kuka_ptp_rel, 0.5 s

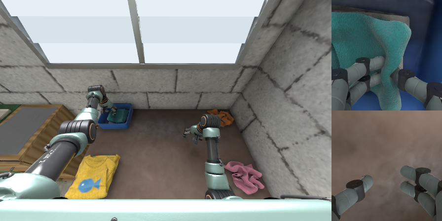R joints 3 -6 108 6 -103 -68, 458 -160 85, 14 21 -97, 32 92 24, 36, tips 0 -27 145, 12 26 147, -12 26 146. L joints 52 16 33 10 -79 -103, 660 413 85, 10 2 -99, -1 100 2, 3, tips 0 10 143, 12 -10 144, -12 -10 145. Torso joints 831. Base. Head 0 50. Camera 131 1 748, 64 0 -77, 0 -100 0

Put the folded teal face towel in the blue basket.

R: GRIP(35.8)
L: PTP_REL {A1 -2.50, A2 -0.55, A3 0.43, A4 -5.24, A5 5.33, A6 1.17}
L: GRIP(0.0)
